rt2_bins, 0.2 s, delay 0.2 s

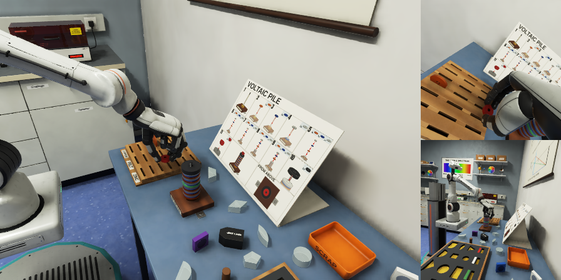R 528 -90 70, 0 0 -100, 100 -4 0, 22, tips 22 44 176, 34 88 178, 9 88 177, -14 61 80, -31 59 72. Camera 326 -806 576, 39 76 -52, 90 -45 2

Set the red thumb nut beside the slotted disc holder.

0 128 128 126 128 128 128 242 128 128 128 128 128 128 128 128 128 128 128 128 128 128 128
